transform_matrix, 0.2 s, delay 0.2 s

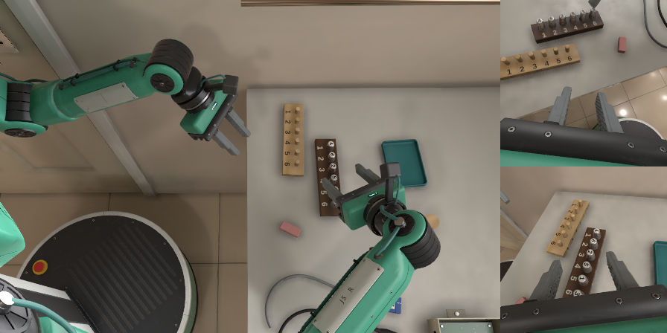R 606 -316 86, 25 75 -61, 95 -32 0, 64. L 500 -122 103, 21 -58 -79, -94 -34 0, 36. Camera 270 -414 870, 25 28 -92, 74 -67 0
right matrix: 0.191 0.949 0.251 0.606 0.581 -0.315 0.750 -0.316 0.791 0.003 -0.611 0.086; gripper: 0.064
left matrix: 0.273 -0.939 0.211 0.500 -0.741 -0.345 -0.576 -0.122 0.613 0.001 -0.790 0.103; gripper: 0.036

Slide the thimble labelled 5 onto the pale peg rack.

right matrix: 0.186 0.949 0.254 0.607 0.585 -0.315 0.748 -0.312 0.790 0.009 -0.613 0.079; gripper: 0.028
left matrix: 0.273 -0.939 0.210 0.500 -0.741 -0.344 -0.576 -0.123 0.613 0.002 -0.790 0.103
